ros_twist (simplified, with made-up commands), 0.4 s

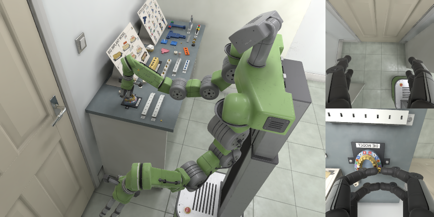R 651 -192 75, 11 1 -99, -6 100 0, 4, tips 18 -10 131, 18 10 131, -18 6 129, -18 -6 129. L 443 459 180, 46 0 -89, 0 -100 0, 126, tips 18 74 147, 18 -74 147, -18 -74 147, -18 74 147. Base. Camera 191 809 1085, 16 -68 -71, -97 -26 3

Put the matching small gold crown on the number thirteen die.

right_twist: {linear: {x: 0.049, y: -0.089, z: -0.004}, angular: {x: 0.00, y: -0.02, z: -0.42}}
right_gripper: {position: 0.000}
right_thumb: {thumb_x: 0.000, thumb_y: 0.000, thumb_z: 0.000}
right_index: {index_x: 0.000, index_y: 0.000, index_z: 0.000}
right_middle: {middle_x: 0.000, middle_y: 0.000, middle_z: 0.000}
right_ring: {ring_x: 0.000, ring_y: 0.000, ring_z: 0.000}
left_twist: {linear: {x: 0.000, y: 0.000, z: 0.000}, angular: {x: 0.00, y: 0.00, z: 0.00}}
left_gripper: {position: 0.126}
left_thumb: {thumb_x: 0.000, thumb_y: 0.000, thumb_z: 0.000}
left_index: {index_x: 0.000, index_y: 0.000, index_z: 0.000}
left_middle: {middle_x: 0.000, middle_y: 0.000, middle_z: 0.000}
left_ring: {ring_x: 0.000, ring_y: 0.000, ring_z: 0.000}
cmd_vel: {linear: {x: 0.000, y: 0.000}, angular: {z: 0.000}}
